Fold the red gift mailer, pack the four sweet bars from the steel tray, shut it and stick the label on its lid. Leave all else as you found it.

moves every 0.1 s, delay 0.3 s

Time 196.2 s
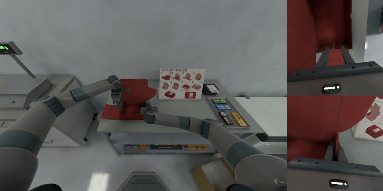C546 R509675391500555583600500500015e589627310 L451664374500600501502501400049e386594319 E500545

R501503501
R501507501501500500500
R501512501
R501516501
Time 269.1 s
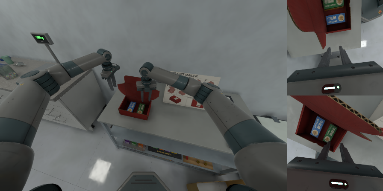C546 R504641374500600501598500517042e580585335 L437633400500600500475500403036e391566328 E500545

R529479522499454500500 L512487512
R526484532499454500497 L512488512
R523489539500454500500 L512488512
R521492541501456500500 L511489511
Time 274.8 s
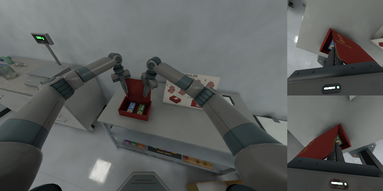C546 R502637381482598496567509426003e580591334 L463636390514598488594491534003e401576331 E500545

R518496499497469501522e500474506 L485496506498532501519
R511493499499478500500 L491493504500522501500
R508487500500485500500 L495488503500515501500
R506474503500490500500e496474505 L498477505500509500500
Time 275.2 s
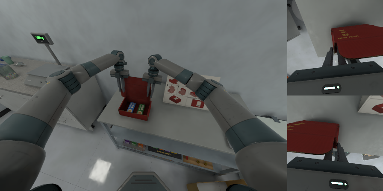C546 R510636378492597479597503476016e579581336 L454635392499597477597496476016e410570335 E500545

R504460507501492500500e493465507 L500467506501505500500
R502450507503486501500e496455506 L496464499502501496500
R500447504506477501497e498452504 L490468489504497492500
R499450499509468502500e501455503 L480483474506493487500
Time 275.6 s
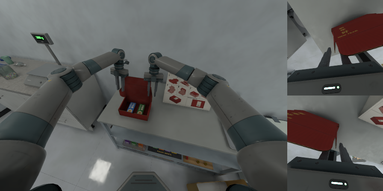C546 R513633379496597477600503497036e579575337 L452633394493597477590496457035e412567336 E500545

R497454495510462503500 L473497463508490483500
R495459494510458503500 L470511456508488480500
R493462495511457503495 L473520455507488480487
R490466500510456503500 L484533462504489481500
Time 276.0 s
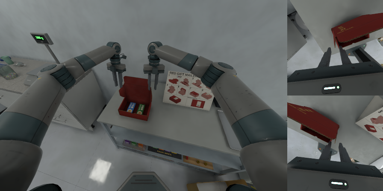C546 R514618381499598481598504517033e579560339 L449623392500598481590492457035e403564333 E500545

R484470505509456503486 L495545471502490483480
R473478518507457503500 L506555480499492486500
R460487529505458502487 L512559487497493488489e493536483
R449496540503460501500 L515561490496495490500
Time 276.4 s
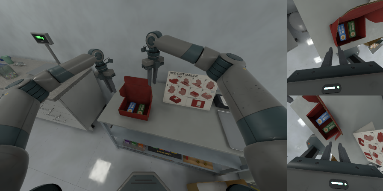C546 R512605380501600493580503559028e582552339 L441628380521597491592477467022e377573318 E500545

R446500543502463500500 L515559492496495491500
R459502533501473500500 L511543493497497493500
R477501518 L507524495
hold
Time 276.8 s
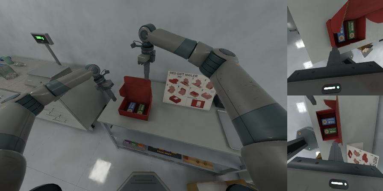C546 R501600388500600499546501589000e570549341 L443646375536593491590463475000e371585310 E500545

hold
hold
hold
hold
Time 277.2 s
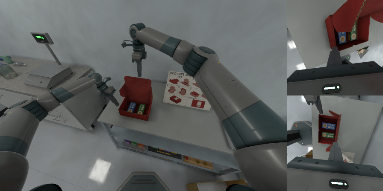C546 R491601396501600499524501597000e555547340 L447657374542590490588457478000e373591308 E500545

hold
R500499499 L500499499
hold
hold
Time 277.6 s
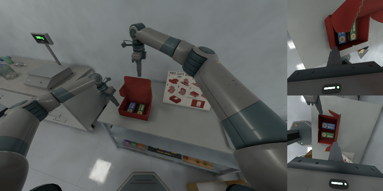C546 R491601396500600500523500597000e554548341 L446657374542590490588457478000e372591308 E500545

hold
R501508499 L505507499
R502515499 L508515498500499500500
R503517499e500508500 L509520498
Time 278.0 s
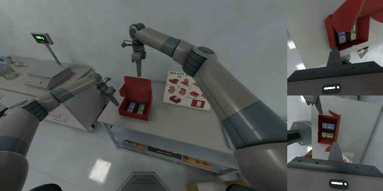C546 R490601396500600500524500597000e554548341 L446657374542590490588457478000e372591308 E500545

R503513498 L506518499
R501507494 L503511499
R499504488
R497504484
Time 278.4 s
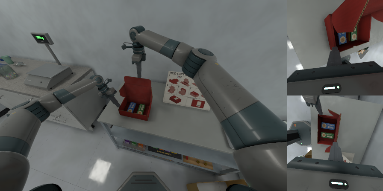C546 R491604396500600500524500597000e554549341 L448661374542590490588457479000e374593309 E500545

R497506482 L501505499500500501500
R496508479
R496510477
R495512474
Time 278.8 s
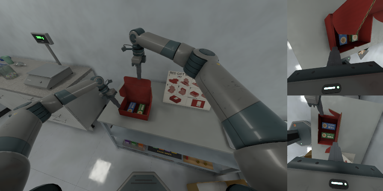C546 R490606394500600501524499597000e556550341 L448662374542590490588457479000e374594309 E500545

R495514473
R495518474499499500500
R495523475
R496529478
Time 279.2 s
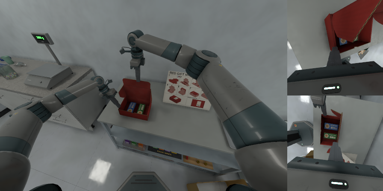C546 R488607388500600501524499597000e559551342 L448662375542590490588457479000e374594310 E500545

R497534482
R498538487
R499536491
R500534495e501518499
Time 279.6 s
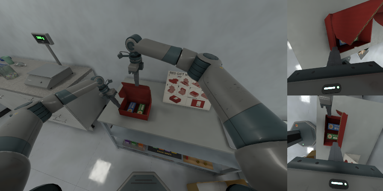C546 R486610381500600501523499597000e562554342 L448662375542590491588457479000e374594310 E500545

R501534499
R502533504
R503531507
R503522507
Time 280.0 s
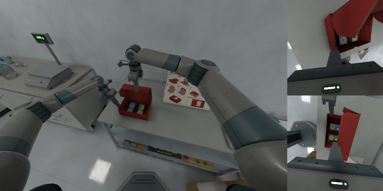C546 R486622377500600500523500597000e563561342 L448662375542590490588457479000e374594310 E500545

hold
hold
hold
hold
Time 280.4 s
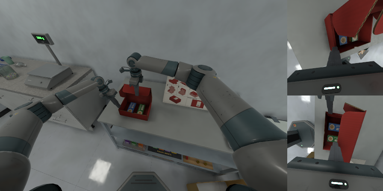C546 R486632378500600500523500597000e563567341 L448663375542590490588457479000e374595309 E500545

R500490496
R500478493
R500467493
R502461496 L501504499
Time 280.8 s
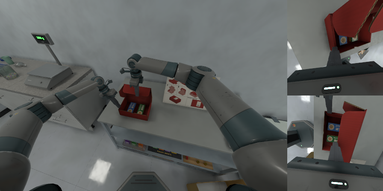C546 R486633379500600500523500597000e563567341 L448663375542590490588457479000e374595309 E500545

R513453499500502501500 L497497500
R527448500500506501500e523472500 L493489501
R542457498499517503500e541480497 L489480502
R552472495499529505500e555490493 L488473504501500501500
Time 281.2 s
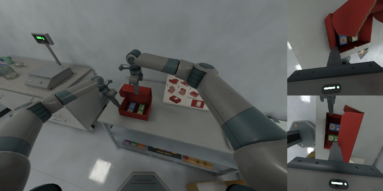C546 R486625377500600500523500597000e563563341 L448663374542590490588457479000e374595309 E500545

R557487493499537507500 L485468510501500503500
R558495493499541508500 L482465519502500506500
R555501495498543508500 L481464527502500508500
R551507498497543508500 L481463533502500510500
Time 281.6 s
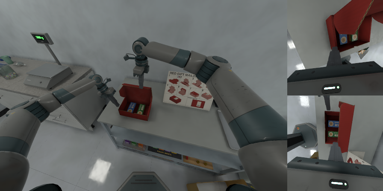C546 R496611377498600500536501593000e574556340 L446659375541590490588457479000e373592308 E500545

R543513503496543508500 L485464537502500510500
R537519507496543507500 L491464539502500509500e529470530
R530525512495543507500 L500466540502500507500
R524530516494543507500 L509468541502500506500
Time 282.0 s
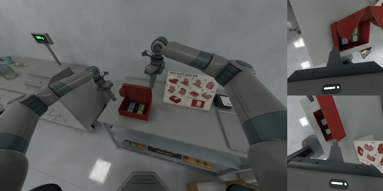C546 R513611376490599502573506568000e594559335 L439648382535593492591464478000e374585313 E500545

R519535519494543508500e514523491 L518471542502500505500
R514537522494542507500 L524475539
R502535524495536506500 L530484529501500503500
R489530523496529505500 L533492517
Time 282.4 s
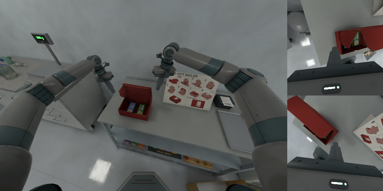C546 R523618379483598503595516527000e605566331 L438637395527596493593472478000e383577322 E500545

R486520518498518503500 L525497508
hold
R495503503500504501500 L505499500
hold
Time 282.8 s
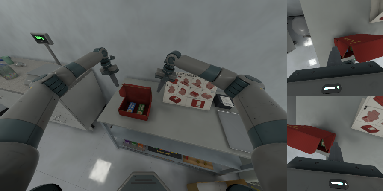C546 R525629386478597505596523486000e605572329 L446632405524597494594475477000e396571330 E500545

hold
hold
hold
hold
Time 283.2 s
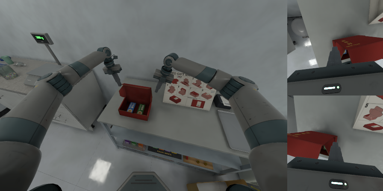C546 R522632389477597506594524478000e603574330 L449632406524597494594476478000e400571331 E500545

R491499498 L507500494
R482500497 L513500490
R478500497 L516500488
R481500497 L514500488
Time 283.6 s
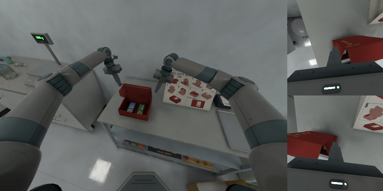C546 R522632389476597506594524477000e603574330 L449632406524597494594476477000e400571331 E500545

R485499498 L512499491
R488499499 L510499493
R491500498 L508500493
R493501495 L505501491
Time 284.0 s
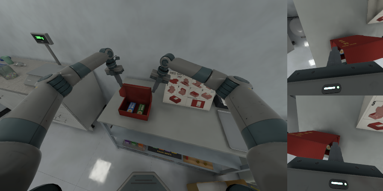C546 R516632388477597506594524478000e599575332 L454632403524597495594476478000e399572331 E500545

R492503485 L502503482
R490506474 L499506472e480507490
R488510467 L497510465
R486513464 L497514462
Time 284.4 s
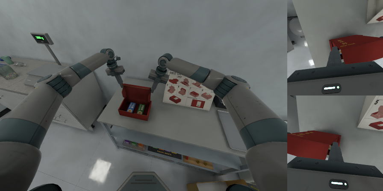C546 R514632388477597506594523477000e597575332 L455632402523597495595477478000e398573330 E500545

R486518464e505513495 L497518462
R486521466 L497521463
R487525468 L498525466
R488528470 L498528468
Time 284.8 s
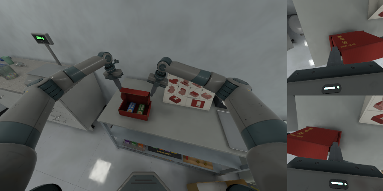C546 R512634379478597507595523477000e600577332 L453634393523597496595477478000e390575327 E500545

R489530473 L499531471
R489532476 L500533474
R490534478 L501534476
R491533482 L502533480
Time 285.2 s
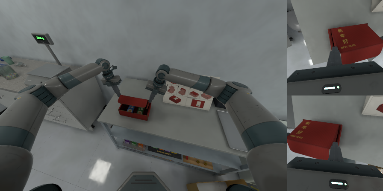C546 R510642369478597506595523477000e602581330 L450641384522597496595477478000e382580321 E500545

R492525487 L503525485
hold
hold
hold
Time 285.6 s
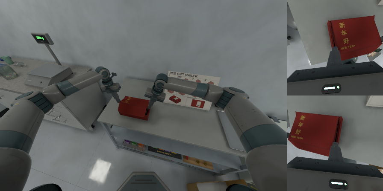C546 R508652363478597506595523477000e602587328 L449651377522597495595477478000e378585316 E500545

hold
hold
R498486505 L506486503
R500472513500498502500 L508473509499500499500e509486511
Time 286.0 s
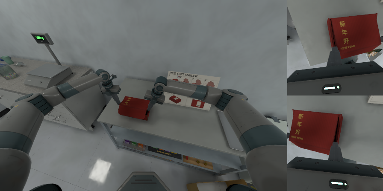C546 R508654362478597506595523477000e602589327 L449654375523597495595477478000e377587314 E500545

R502462521 L510462517
R503461524 L511462521
R506466523 L507467522500500498500
R511472518501498502510e505481503 L500474521
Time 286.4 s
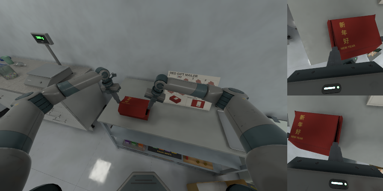C546 R509650364478597505595523477000e602588327 L449650377522597495595477478000e378586315 E500545

R520476508502495500507 L488484515
R525477499503490499509 L479493508500500497500
R521474492506479496500 L479506498500500495500
R510470490508469493518 L487517490499500494500
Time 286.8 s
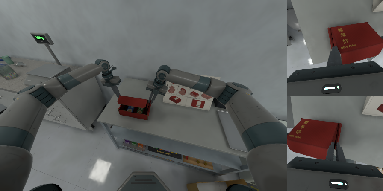C546 R511641370477597505595523479010e602581329 L450640384523597495595476479000e381580320 E500545

R498466491509461490500 L496526484499500493500
R490467492509457489512 L501529482498500492500
R481471495509455488500 L503530481498500492500
R473477498509455488508 L504530481498500492500
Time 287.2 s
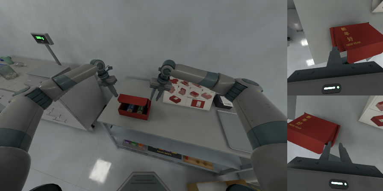C546 R517632369480598507598520502033e607575328 L444642384528596494594472479000e378581318 E500545

R462485502508455487500 L504530480498500492500e492519486
R453493506507455487509 L503529481499500492500
R444499509506455486500e428484521 L502521486499500494500
R439502511506456486508e422485518
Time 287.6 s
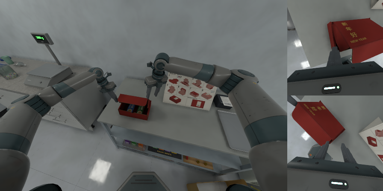C546 R511624368489599509587505549053e600567333 L445652379536593492591463479000e375587313 E500545

R437504513506456486500e419484514
R440504512505458487500e423487509
R456502509504469491500e444493504
R475500504503481495500
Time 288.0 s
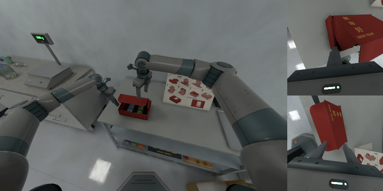C546 R494624371499599512554490584070e580562339 L446659375541591491588458480000e373592308 E500545

R491499501502492498500 L502498498
hold
hold
hold
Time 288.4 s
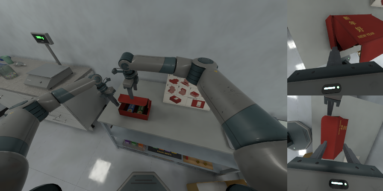C546 R481625374504599516523483596070e561559341 L446659375542590491588457480000e373592308 E500545

hold
hold
R502499499
hold
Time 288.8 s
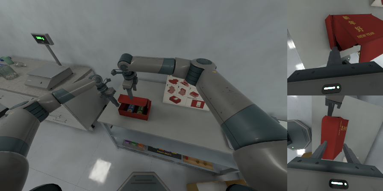C546 R480626374504598517522482596070e559559341 L446660374542590491588457480000e373592308 E500545

hold
hold
hold
R500508495 L503502500
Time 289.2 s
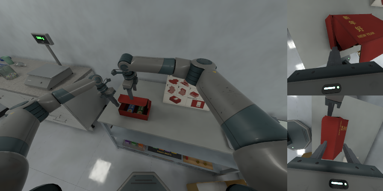C546 R480626374504598517522482596070e560559341 L446660374542590491588457480000e373592308 E500545

R499517491 L505505500
R499523491 L506508500
R499523493 L506509500
R500524497 L505510499
R501525498500500500493 L504510499
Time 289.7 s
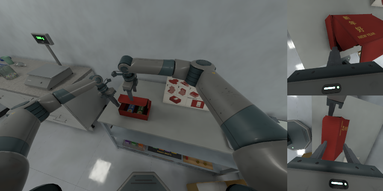C546 R480629373504598517522482596070e560561341 L447661375542590491588457480000e373593309 E500545

R502526500
R502527502 L501505499
R502530503
R502531503
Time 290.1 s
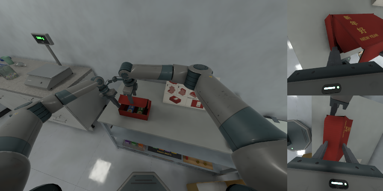C546 R479636372504598517522483596063e559565341 L448663375542590491588457480000e374594309 E500545

R502530503
R502527503501500500503e499515498
R502523502e497511499
R502521501500500500504
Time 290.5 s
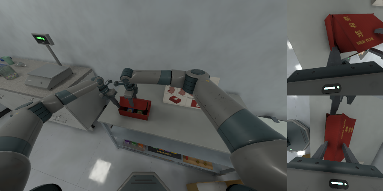C546 R479646373504599517522483596063e559571341 L448663375542590491588457480000e375595310 E500545

R502519500
R501518498500500500506
R501517497
R500515495501500500505
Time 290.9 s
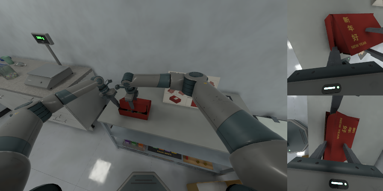C546 R480652373504599517522483596071e559574340 L448663376542590491588457480000e375594310 E500545

R498515486
R495513476
R495509476
R496505482499500500500
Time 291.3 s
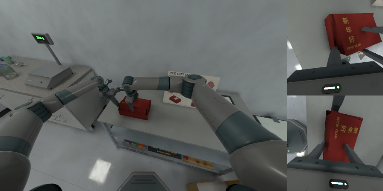C546 R479657372504598517522482596083e558577340 L448663376542590491588457480000e375594310 E500545

hold
hold
hold
hold
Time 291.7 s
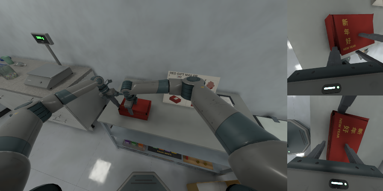C546 R478660367504598518522481596083e558580339 L448662375542590490588457480000e374594310 E500545

R500505494
R499510491
R499513491
R499512492
R499510495
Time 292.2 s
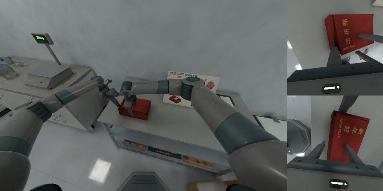C546 R478661366504598518522482596083e558580339 L448662375542590490588457480000e375594310 E500545

R500508497
hold
R501503499
hold
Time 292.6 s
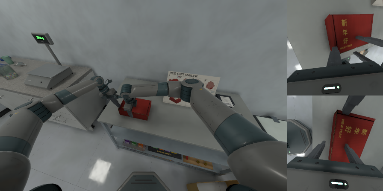C546 R478664364504598518522482596083e557583338 L448662375542590491588457480000e375594310 E500545

hold
R501483501499500500493
R503465503499500500486e504478505 L501503499
R513452505501500500500e514468507 L497491500
R528451504503500500496 L493478501501502501500
